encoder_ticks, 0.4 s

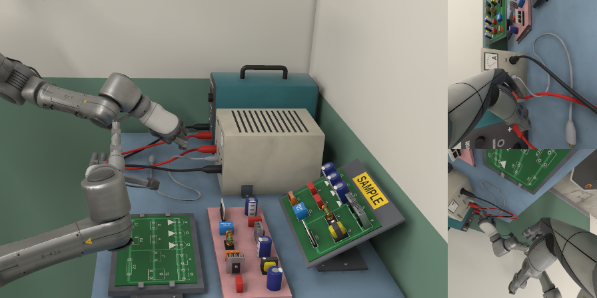R joints 16 13 -14 88 -82 80 -64, 516 19 225, 6 88 47, -26 47 -84, 104, tips 9 -10 133, 25 112 135, 7 113 135, -11 113 131. L joints 18 41 -35 104 4 -60 -2, 663 349 75, 36 56 -75, -79 61 7, 14, tips 16 -30 122, 18 -72 124, 7 -47 80, -11 -43 71. Torso joints 819. Base. Camera 604 -1140 723, 12 91 -40, 99 -11 4
2230,2200,1891,3051,1110,2960,1320,104,9,-10,133,25,112,135,7,113,135,-11,113,131,2254,2519,1644,3229,2089,1366,2025,14,16,-30,122,18,-72,124,7,-47,80,-11,-43,71,819,0,0,2048

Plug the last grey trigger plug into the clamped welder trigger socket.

2230,2200,1891,3051,1110,2959,1321,104,9,-10,133,25,112,135,7,113,135,-11,113,131,2195,2411,1700,3204,1874,1197,2208,14,16,-30,122,18,-72,124,7,-47,80,-11,-43,71,819,0,0,2048
